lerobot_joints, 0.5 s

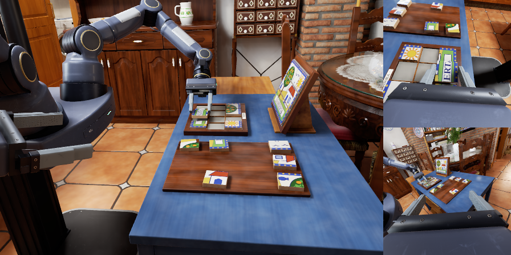R joints 76 22 5 105 52 90 41, 323 -416 242, 64 74 -23, 73 -67 -14, 110. L joints 53 60 44 94 -12 49 76, 467 185 53, 0 -77 -64, -100 0 0, 55. Torso joints 464. Base. Camera 577 -806 435, -13 90 -41, 99 12 -5
{"right_j1.pos": 75.6, "right_j2.pos": 21.5, "right_j3.pos": 5.2, "right_j4.pos": 104.9, "right_j5.pos": 51.9, "right_j6.pos": 90.1, "right_j7.pos": 41.1, "right_grip.pos": 100, "left_j1.pos": 52.9, "left_j2.pos": 60.5, "left_j3.pos": 43.6, "left_j4.pos": 93.7, "left_j5.pos": -12.4, "left_j6.pos": 48.6, "left_j7.pos": 75.8, "left_grip.pos": 50, "t1.pos": 463.6, "forward.pos": 0.0, "left.pos": 0.0, "turn_left.pos": 0.0}

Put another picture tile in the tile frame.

{"right_j1.pos": 75.6, "right_j2.pos": 21.7, "right_j3.pos": 5.2, "right_j4.pos": 104.9, "right_j5.pos": 51.9, "right_j6.pos": 90.0, "right_j7.pos": 41.0, "right_grip.pos": 100, "left_j1.pos": 52.7, "left_j2.pos": 60.5, "left_j3.pos": 43.5, "left_j4.pos": 93.8, "left_j5.pos": -12.4, "left_j6.pos": 48.3, "left_j7.pos": 75.9, "left_grip.pos": 42, "t1.pos": 464.5, "forward.pos": 0.0, "left.pos": -0.1, "turn_left.pos": 0.0}
